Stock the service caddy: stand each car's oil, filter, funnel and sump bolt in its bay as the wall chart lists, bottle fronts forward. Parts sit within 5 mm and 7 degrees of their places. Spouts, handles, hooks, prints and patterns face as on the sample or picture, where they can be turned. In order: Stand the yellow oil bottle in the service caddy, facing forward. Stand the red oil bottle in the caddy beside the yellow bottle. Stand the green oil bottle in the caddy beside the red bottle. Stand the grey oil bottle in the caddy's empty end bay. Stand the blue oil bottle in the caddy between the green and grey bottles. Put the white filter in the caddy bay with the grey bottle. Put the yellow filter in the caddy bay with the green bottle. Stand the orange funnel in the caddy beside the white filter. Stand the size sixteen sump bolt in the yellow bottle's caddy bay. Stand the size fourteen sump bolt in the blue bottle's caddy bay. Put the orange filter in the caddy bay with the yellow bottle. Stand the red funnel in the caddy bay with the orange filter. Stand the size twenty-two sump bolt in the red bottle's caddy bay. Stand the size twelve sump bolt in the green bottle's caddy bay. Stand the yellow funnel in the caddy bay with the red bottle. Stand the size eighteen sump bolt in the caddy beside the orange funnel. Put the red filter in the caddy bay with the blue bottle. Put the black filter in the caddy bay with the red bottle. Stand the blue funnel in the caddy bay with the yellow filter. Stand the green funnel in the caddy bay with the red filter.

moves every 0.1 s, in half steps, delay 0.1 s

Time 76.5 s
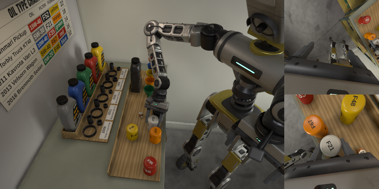C544 R512691393480587454409500541056e515606479 L567616306500600500451500587110e624580266

R486474504
R467464513
R442460521
R418462526
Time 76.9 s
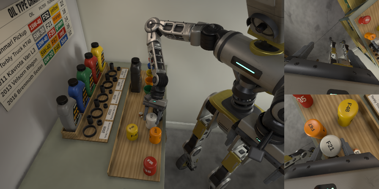C544 R508686395480587454409500541056e517602482 L567616306500600500451500587110e624580266

R402468524499502502500
R395474520
R392480513500502500500e484482483
R391484502500502500500e472484467
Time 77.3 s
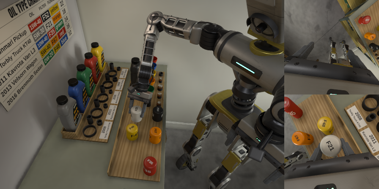C544 R488679400479587455409500542056e519597485 L567616306500600500451500587110e624580266

R391490496e466490457
R391496488499502502500
R394500478499504502500
R396508472
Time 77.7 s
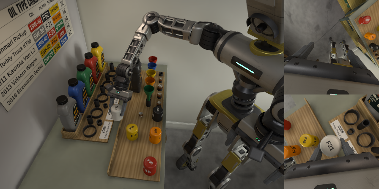C544 R464677399479586454410501543056e512595476 L567616306500600500451500587110e624580266

R398514465502502501500
R402518457
R417520455
R438518462
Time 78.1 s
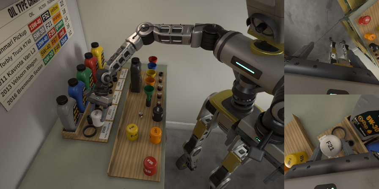C544 R441679391478587455410501544056e504602457 L567616306500600500451500587110e624580266

R462514474499502502500
hold
R498502499
hold
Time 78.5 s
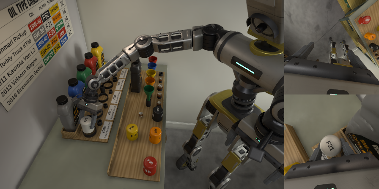C544 R432682386477586455411500545056e502608444 L567616306500600500451500587110e624580266

hold
R502508501
R501518502
R500528500
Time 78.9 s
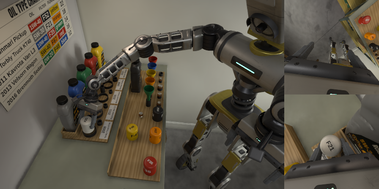C544 R432683386478586455411500545056e502608444 L567616306500600500451500587110e624580266

R500532500502500499500
R500528500
R503528503
R503530503
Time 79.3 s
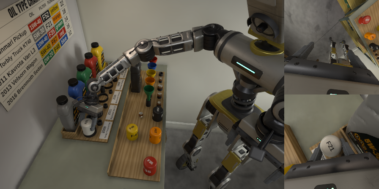C544 R431687386478586454411501545056e503612440 L567616306500600500451500587110e624580266

hold
hold
hold
R504518501509498498500
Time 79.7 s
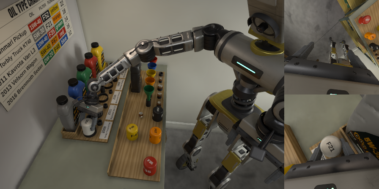C544 R431687386478586454411502546056e503613440 L568616306500600500451500587110e624580266

R503508503511498497500
R505500504510500495500
R505492505507500496500
R501490502
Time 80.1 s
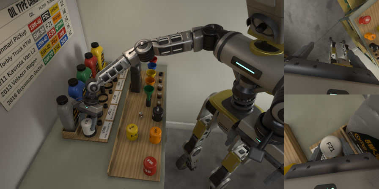C544 R432687386480588457411502545056e503611440 L567616306500600500451500587110e624580266

R500492500502500499500
hold
hold
R500504500499500502500
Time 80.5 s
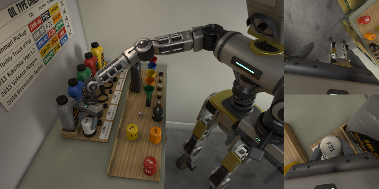C544 R432686386481589459411502545056e502610439 L567616306500600500451500587110e624580266

R500512500501500502500
R500518500501500502500
R498522499501500502500
R501520496
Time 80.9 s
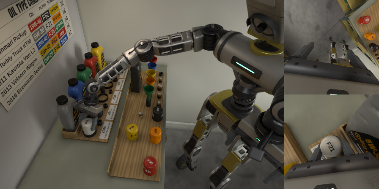C544 R432688387480589460411500545056e503611439 L567616306500600500451500587110e624580266

R502510499
hold
hold
R501500498
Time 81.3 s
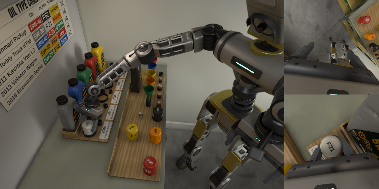C544 R432691386479589461411499545056e503613437 L567616306500600500451500587110e624580266

hold
hold
R502500499500500500517
hold
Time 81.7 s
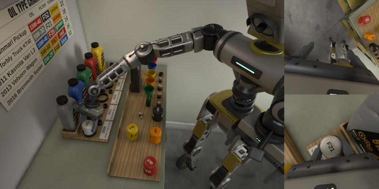C544 R432691386479590461411499545056e503613437 L567616306500600500451500587110e624580266

R500500500
hold
R500498500
R500490500
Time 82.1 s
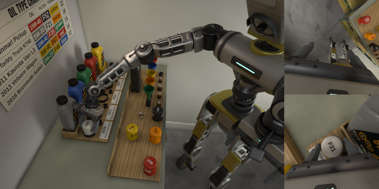C544 R432691386479590461411499545073e503613437 L567616306500600500451500587110e624580266

R499480502
R499464502
R502450501
R511444499501504498500
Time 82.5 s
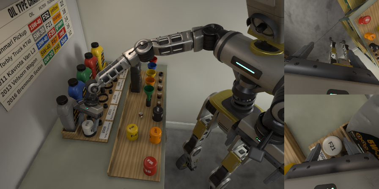C544 R432686386479590461411499545073e502610439 L567616306500600500451500587110e624580266

R523444500501512496500e495442538
R547452497504526495500
R573462494505538491500
R590476492505544489500
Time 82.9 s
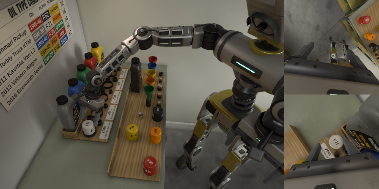C544 R440673386476591466418500557073e502593450 L567616306500600500451500587110e624580266

R595488494505548491500
R598496493505550491500e506474516
R602502492504550493500e504500516
R602512492504552495500e499508498
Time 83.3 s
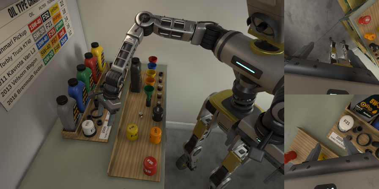C544 R458670384472593477440502580073e503585453 L567616306500600500451500587110e624580266

R603520490503554497500e494506477
R592526491502550499500e492508469
R576528495502542501500e492514462
R549522497500528500500
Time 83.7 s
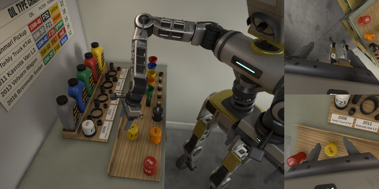C544 R479674382467594491475500597073e502587450 L567616306500600500451500587110e624580266

R520510497500512500500
hold
hold
hold
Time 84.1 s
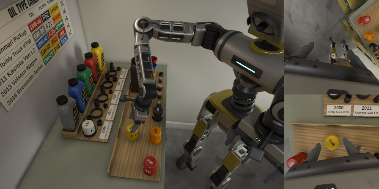C544 R486677382466594496487500599073e501589446 L567616306500600500451500587110e624579266

R498506499
R496516499
R497530497
R499540498
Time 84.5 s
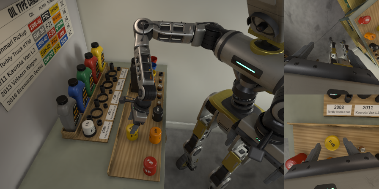C544 R485680381466594496487500599073e501591445 L567616306500600500451500587110e624579266

R498542499
R500542500
R500536500
R500526500
